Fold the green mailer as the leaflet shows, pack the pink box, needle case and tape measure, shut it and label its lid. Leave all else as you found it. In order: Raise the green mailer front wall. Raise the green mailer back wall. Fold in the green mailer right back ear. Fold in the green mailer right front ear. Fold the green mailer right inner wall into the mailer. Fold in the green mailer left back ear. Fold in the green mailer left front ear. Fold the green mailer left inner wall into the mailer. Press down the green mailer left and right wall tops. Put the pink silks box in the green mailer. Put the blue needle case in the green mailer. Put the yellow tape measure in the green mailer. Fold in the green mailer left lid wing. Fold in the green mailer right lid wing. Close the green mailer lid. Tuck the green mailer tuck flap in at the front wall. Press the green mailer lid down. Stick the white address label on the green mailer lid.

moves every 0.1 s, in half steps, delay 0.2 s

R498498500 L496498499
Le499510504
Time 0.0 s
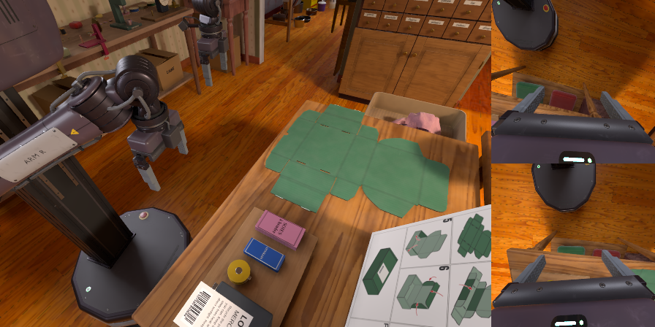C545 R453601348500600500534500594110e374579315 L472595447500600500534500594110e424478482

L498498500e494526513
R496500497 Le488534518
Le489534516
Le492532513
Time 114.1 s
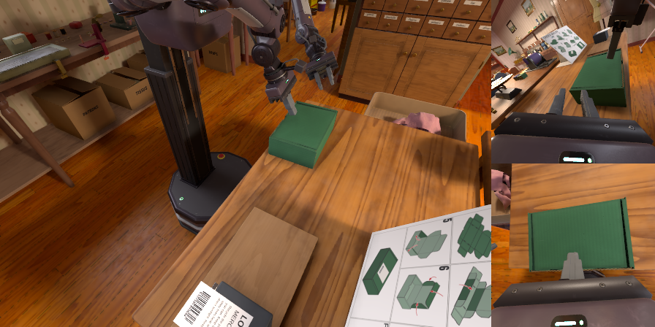C545 R534613420545589492453516413000e481512366 L567608453505524403411546507030e540535568

L500498500500500500500
hold
hold
L496498499
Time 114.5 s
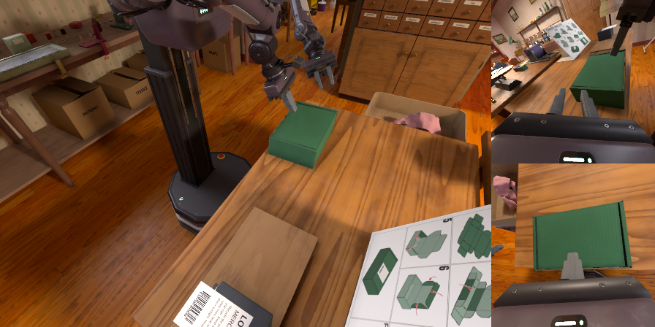C545 R535612420546589493454517413000e480511365 L567608453506526404410544506030e539534569

R494498497
R495498495
hold
hold
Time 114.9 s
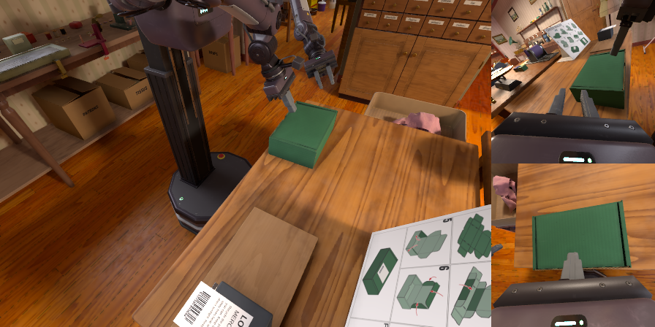C545 R534612420546589493453517413000e480511365 L567608453506526404410544506030e539534569

R495498495502500498530 L498498500500498502500
R492496476507500495500e465496471 L498496500506490511500
R488494453513500494500e429496446 L498494500512482521500
R482492434520500491500e391504429 L496492499514478525500
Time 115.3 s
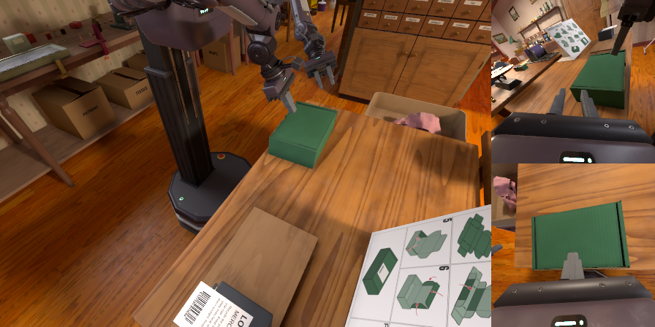C545 R534612418547588495454519414000e476511362 L568608453508528404408540504030e539534569

R480492421525502488500e365516428 L494492499513478527500
R482490413527502489500e347526439 L494494497513478527500
R480488409529502487500e337550457 L493496497515478527500
R481488405529502487500e340566476 L490494498515478527500
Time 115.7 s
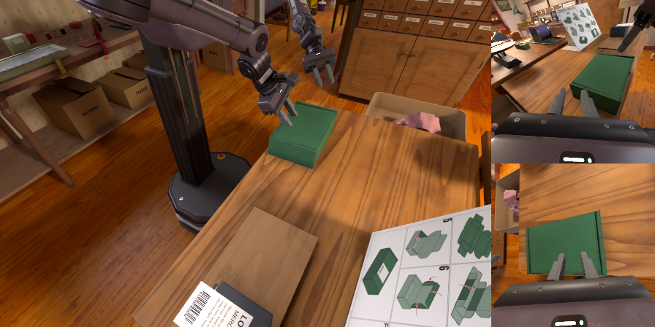C545 R530610401553584509455538419030e447514347 L567607453517540410403521491030e536532572

R478488402529502487500e362558497 L488494498514478525500
R476488398527502487500e390532510 L487494495514478525500
R479488403527502487500 L485498495515478527500
R481486405529502487500 L487494494513478527500
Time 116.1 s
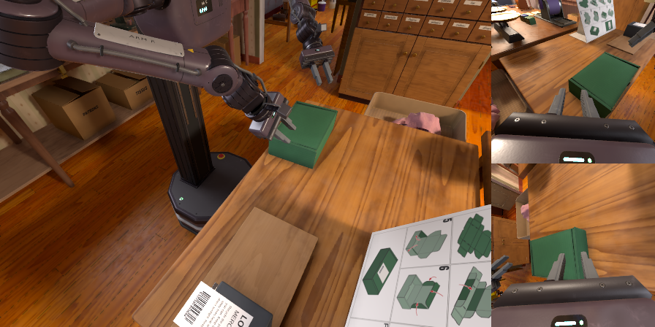C545 R526608379561575526458559430030e416525345 L564606452522554419403502475030e535530573

R481486405528502489500 L485496495513478527500
R479486405528502489500 L485494495513478527500
R479486405529502487500 L485494495516478525500
R479486405529502487500 L482494497516478525500
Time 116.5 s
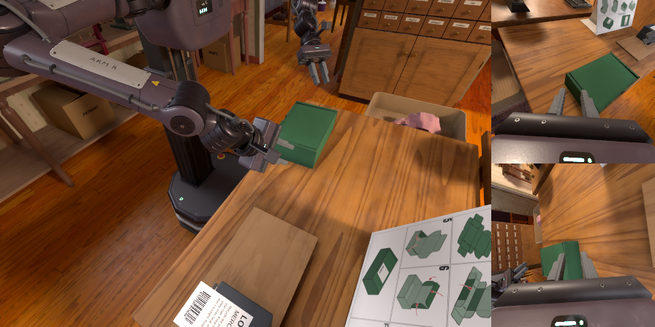C545 R521605357568561540464576446030e407527347 L562605451523567429410486459030e538529570

R481484405529502487500 L482494497513478527500
R481484405529502487500 L484494497513476527500
R479484405527504487500 L484494497513476527500
R471486407525508488500 L482494497513478527500
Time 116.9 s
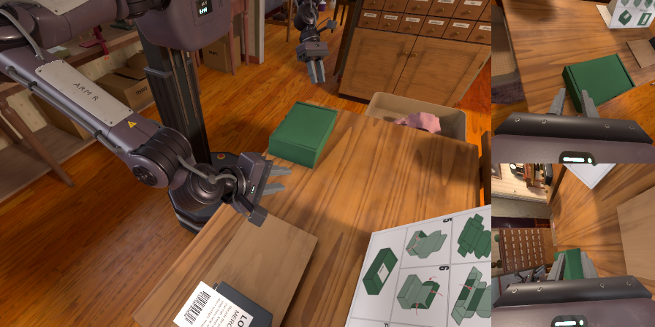C545 R517602332575541552472591468030e410529346 L558604449519579442425474440030e545528564

R460490411522516490500 L482494497515478527500
R450496419518524491500 L482494497513478527500
R442502430514530492500 L482494499512480525500
R441504446509536496500 L486494499510484520500
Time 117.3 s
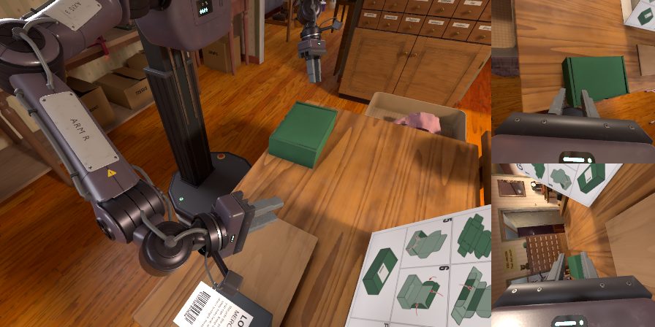C545 R509600314583529548476596484030e412537347 L554603448511587452440467427030e551526555

R443508459505538497500 L488496500507488516500
R445508467502536498500 L494498501505492507500
R444510471502536500500 L500498502502498502500
R444510473500536500500 L500498502
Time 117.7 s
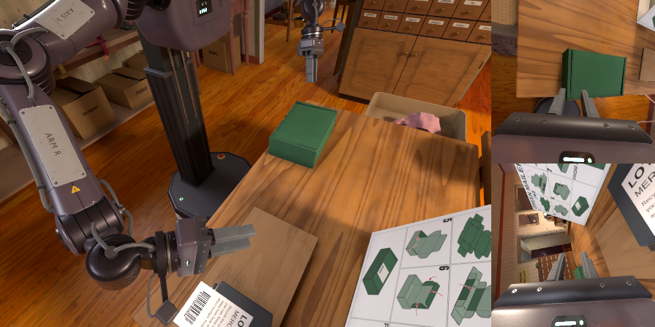C545 R494602303594525522475597497030e402539350 L552602448505591459452466419030e554525549

R444510475500536500500
R444510475500536502500
R442512475500536502500
R442512475500536500500
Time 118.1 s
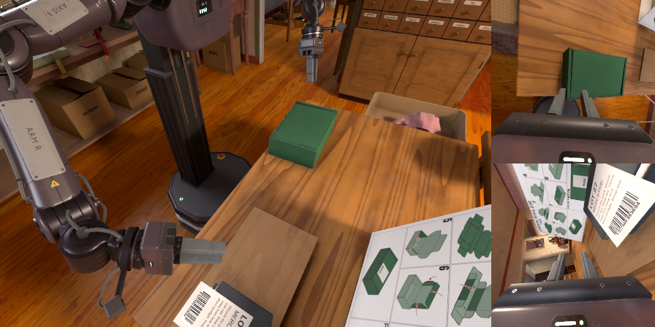C545 R482605296596526495474596504030e395533352 L552602448505591458452466420030e554525550

R441512477500536500500
R442510475500536502500
R444510475500534502500
R453508481500528502500
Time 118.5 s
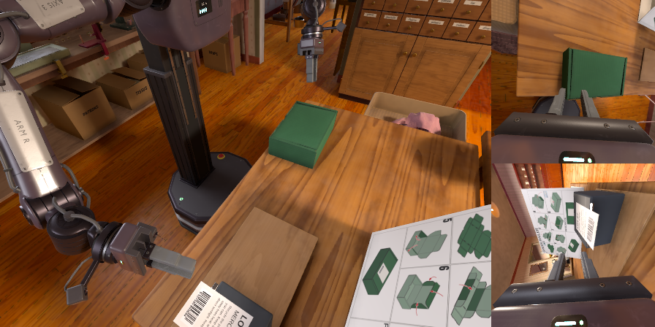C545 R469608290591527468475596511030e393528353 L552602448505591458451466420030e554525550

R466504488500520500500
R481502494500510500500
hold
hold
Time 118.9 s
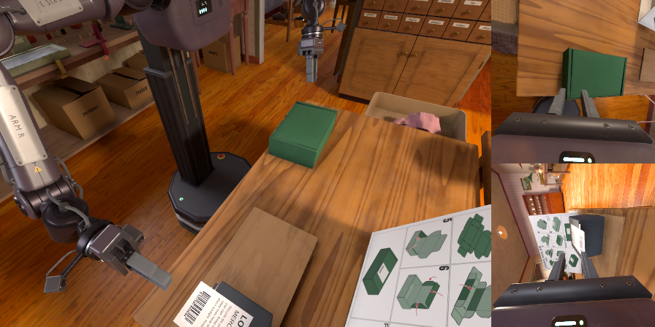C545 R462609287586527457477596514030e392526354 L552602448505591458451466420030e554525550

hold
R499498504500500500500
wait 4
R502496502
R503496505 L499500504
R503496507
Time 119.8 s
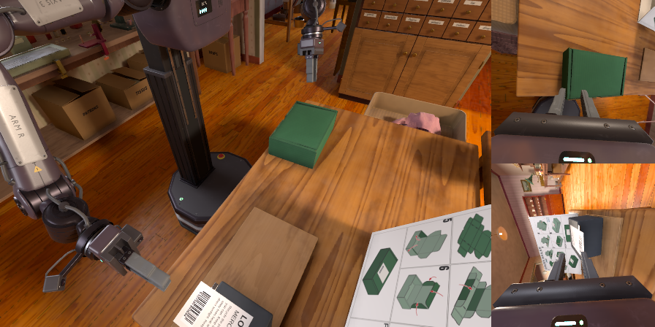C545 R463609287586528457476596515030e392526354 L552602448505591458451466420030e554525550

L499498504
L499498504
R500498502
hold
R502502500498500498500
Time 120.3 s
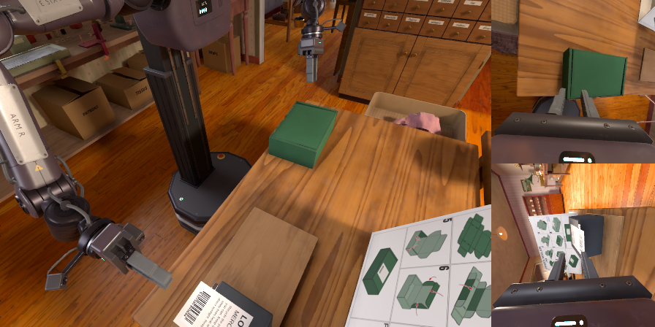C545 R463609288586528457476596515030e392525354 L552602448505591458451466420030e554525550

R502510500496500491500
R502520498491500484500
R505530497486500477500
R511534496484500475500e542614506
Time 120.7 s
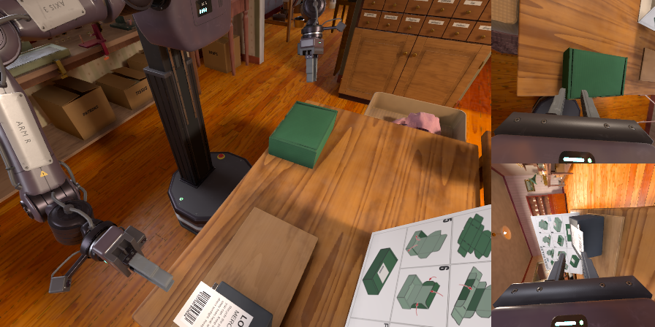C545 R464612287588520457483598511030e394533353 L552602448505591458451466420030e554525550

R523530494486500477500e546612515
R532516490489500484486
R528508489493502493500
R527498487
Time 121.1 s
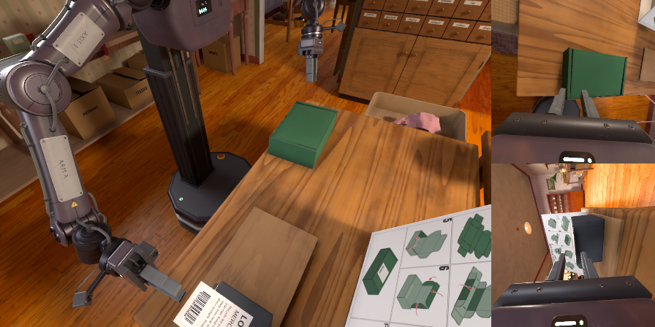C545 R469619285590501456500600501030e402556356 L552602448505591458451466420030e554525550

R525496486
R520496491
R509498498
hold
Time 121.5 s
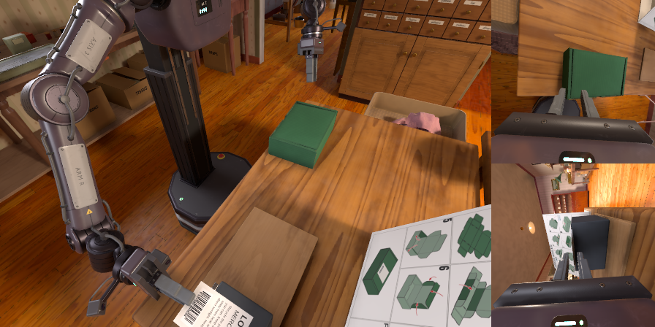C545 R474619282589500455500600500016e405559356 L552602448505591458451466420030e554525550

hold
R500496502500500500484
hold
hold
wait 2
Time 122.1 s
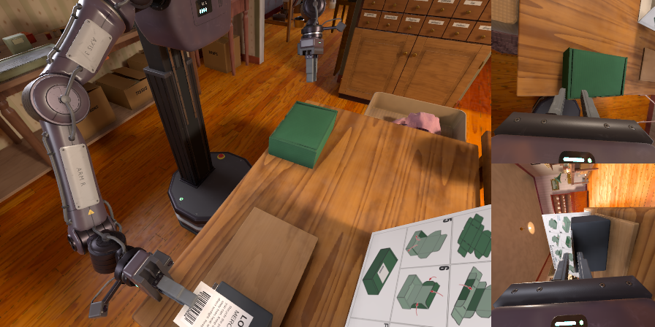C545 R474619282589500455500600500009e405559356 L552602448505591458451466420030e554525550

R499498504
hold
hold
R495484505
R491470506
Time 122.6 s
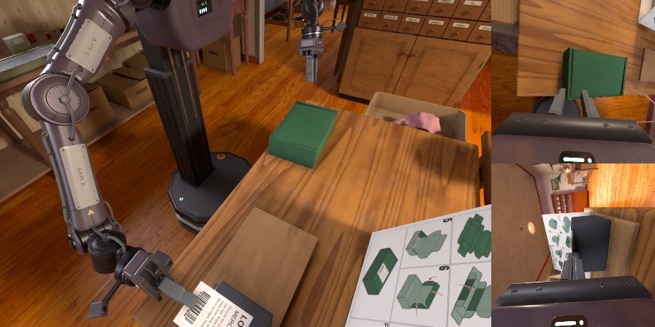C545 R474619282589500455500600500000e405559356 L552602448505591458451466420030e554525550

R486460510
R485456517
R490452541
R502452565
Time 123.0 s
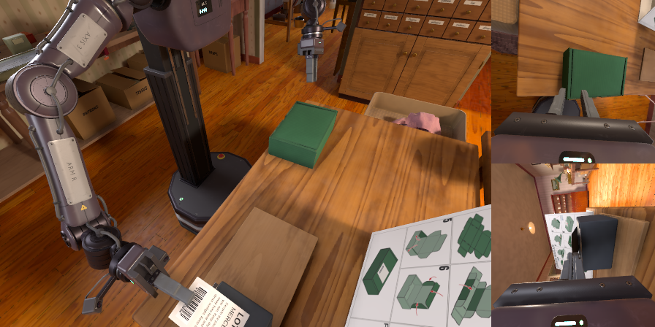C545 R472612283589500455500600500000e400549354 L552602448505591458451466420030e554525550

R523468586502498502500
R539488597
R546498600
R548502601500498500500
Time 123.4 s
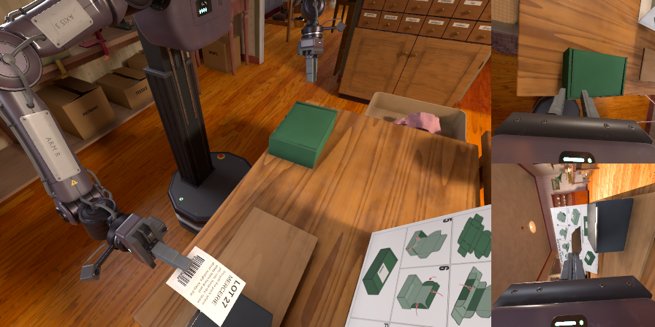C545 R476605301589502455499600501000e395536353 L552602448505591458451466420030e554525550

R548500601
R546498600502498502500
R546498600
R546498600
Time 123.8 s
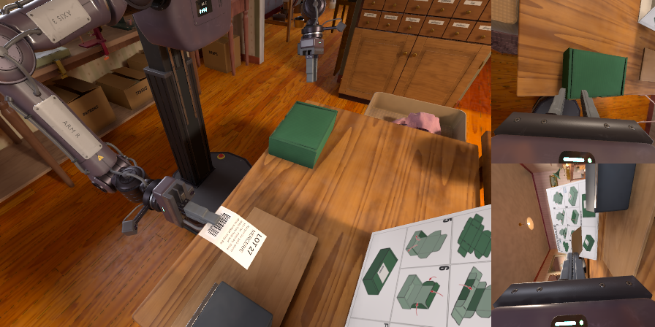C545 R485605320590502456498600501000e395536353 L552602448505591458451466420030e554525550

R546500600500498500500
R547500598502496502500
R546498600e524546502
R546498600
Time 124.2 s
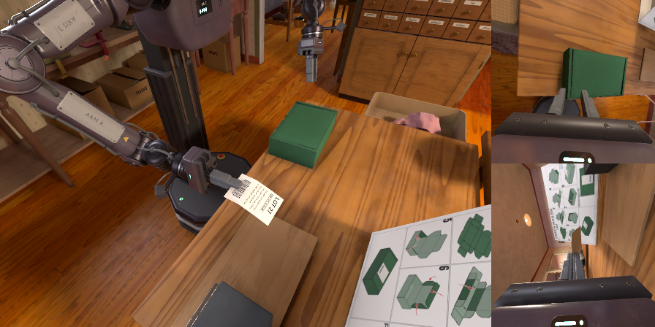C545 R496605342590504457497600502000e397543354 L552602448505591458451466420030e554525550

R547500598500498500500
R544500600502498502500
R546500600e525578531
R546500600e516588548
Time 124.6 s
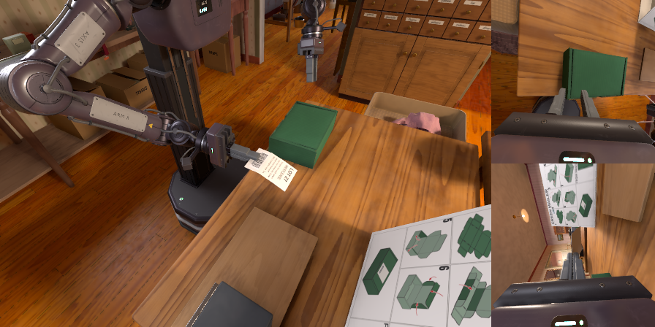C545 R507605364591505458495600503000e403557356 L552602448505591458451466420030e554524550

R544500600500498502500e509590563
R545498598e509586573
R545498598502498500500e520582577
R545500598e525576586
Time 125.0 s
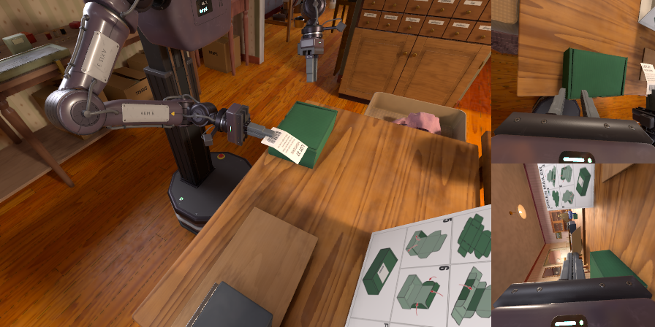C545 R517606387591507459494600503000e406577370 L552602448505591458451466420030e554525550

R545502596500498502500e532568589
R544504592501498504500e542554581
R537514566505500507500e540536556
R528522534504500509500
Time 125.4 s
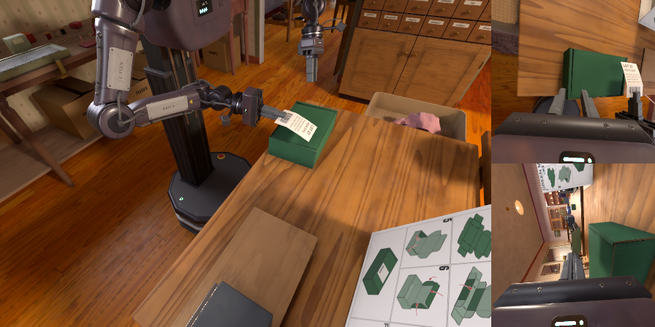C545 R528606408591508459493600504000e413592389 L552602448505591458451466420030e554525550

R514516513503498507500
hold
hold
hold
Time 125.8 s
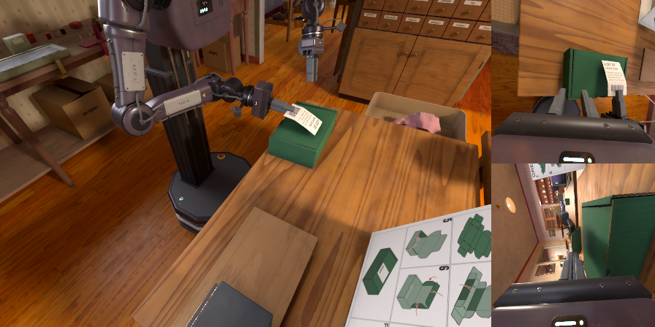C545 R533609415591514460487599506000e417595393 L552602448505591458452466420030e554525550

R498500500
hold
hold
hold
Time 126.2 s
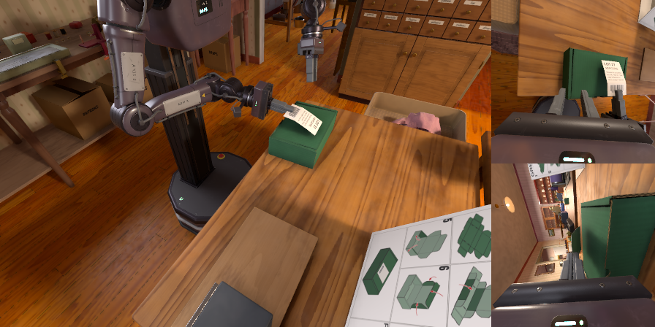C545 R533610415591514460487599507000e417595393 L552602448505591458451466420030e554525550

R498498500
hold
R496498497
hold
R496500497
hold
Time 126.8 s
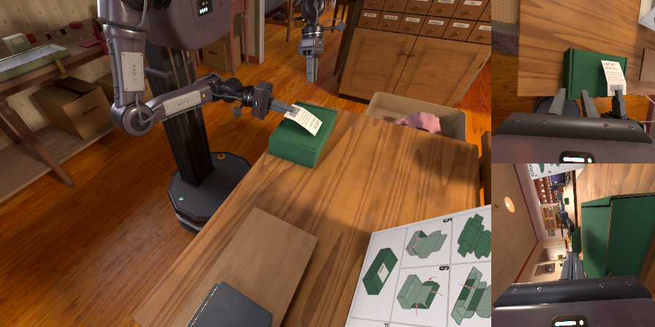C545 R533609415591514460487599507000e417595393 L552602448505591458451466420030e554525550

hold
R498512502502500502500 L498500477505500497500
R500526502505500507500 L501504453511498494500e533488419
R500532500505500507500 L501506431516498491500e538480381
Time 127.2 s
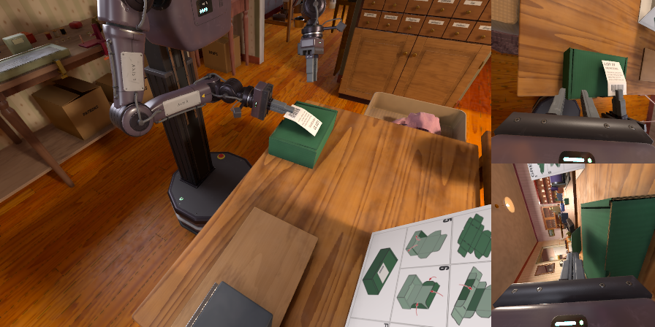C545 R533610415591514460487599507000e417595393 L552602448505591459452466419030e555524547

R498528500505500507500 L502508415519498487500
R496516499 L501508409521496488500
L501506409521496488500
R498498502 L498508410521498488500
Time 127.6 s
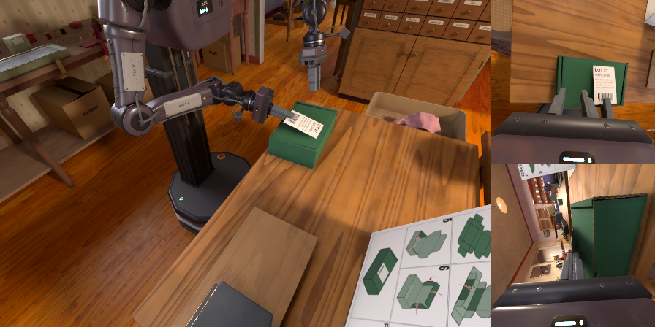C545 R533616415590521461482598510000e417595394 L553604431512595471451480415030e562521517

L498514414519498487500
L495534428512498490500
L492552446507500495500
L494546468
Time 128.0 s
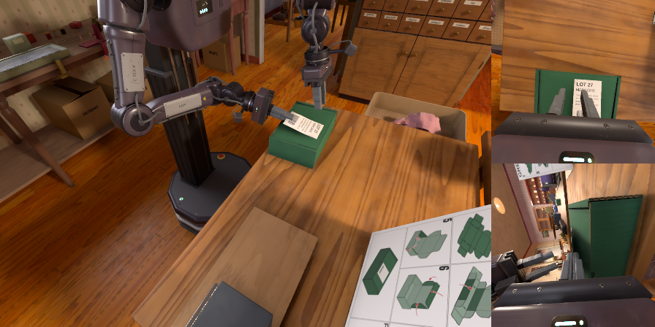C545 R533616415590521461482598510000e417595394 L553609410522597487452499412030e556521487

L496534487
L497526495
L496522497
L498522500
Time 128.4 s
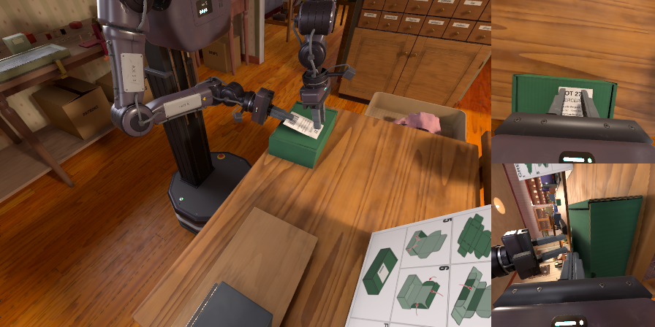C545 R533616415590521461482598510000e417595394 L552617405522597488452500412030e553526481

R498500502500500500513 L498520502
L500512502
hold
R500498502
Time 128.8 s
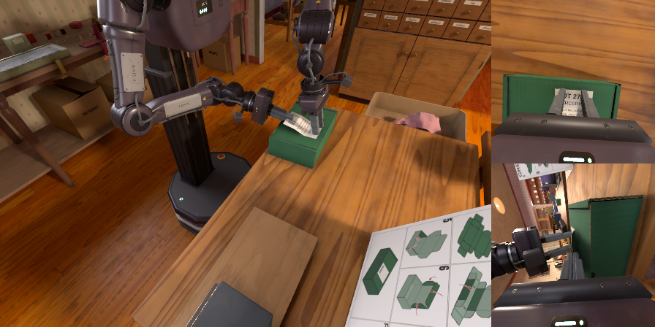C545 R533617415590521461482598510000e417595394 L552621405522597487452500412030e553528480

hold
hold
R498498502
R484496507
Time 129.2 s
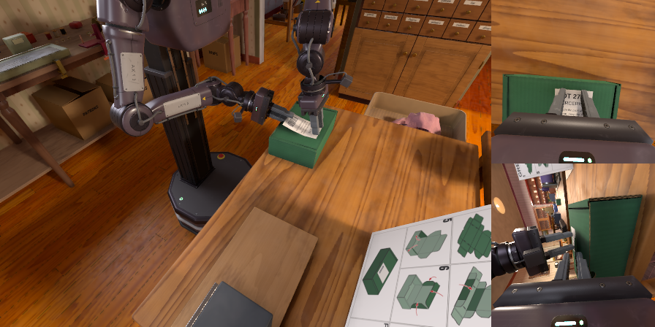C545 R533616415590521461482598510013e417595394 L552621405523597487452500412030e553528480

R470494511
R457492502
R448490486e454480485 L499510504
R437488466e436466474 L493498505
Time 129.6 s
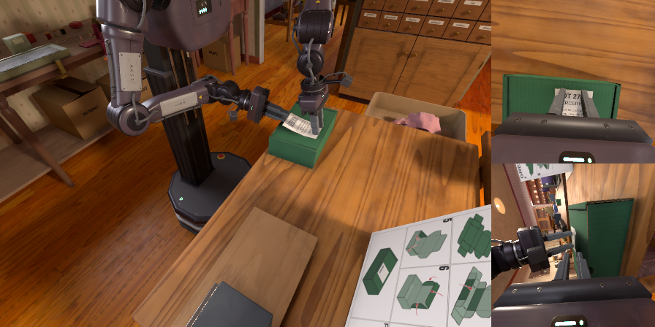C545 R525615416590521461482598510013e412594393 L552621404522597487452500412030e553528480

R433486453 L486486510
R443488459 L470484517
R459490470 L461490523
R478494486 L467502522
